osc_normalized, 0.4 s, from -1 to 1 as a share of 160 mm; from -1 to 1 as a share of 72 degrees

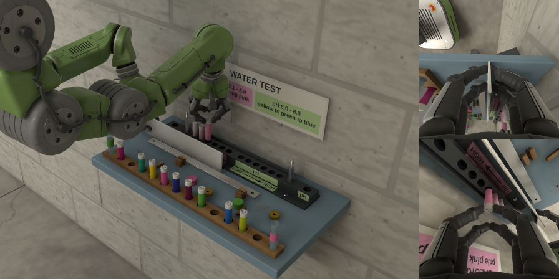R 642 -86 103, 24 27 -93, -74 67 0, 10, tips 19 -14 146, 18 12 146, -18 7 144, -18 -5 144. L 576 86 25, 0 -37 -93, 100 0 0, 0, tips 18 6 146, 18 -7 146, -18 -7 146, -18 6 146. Base. Camera -230 -861 770, 63 56 -54, 66 -75 1

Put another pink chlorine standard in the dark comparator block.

[0.010, -0.004, -0.071, 0.000, 0.000, 0.000, 1.00, 0.000, 0.000, 0.000, 0.000, 0.000, 0.000, 0.000, 0.000, 0.000, 0.000, 0.000, 0.000, 0.000, 0.000, 0.000, 0.000, 0.000, 0.000, 1.00, 0.000, 0.000, 0.000, 0.000, 0.000, 0.000, 0.000, 0.000, 0.000, 0.000, 0.000, 0.000, 0.000, 0.000, 0.000]
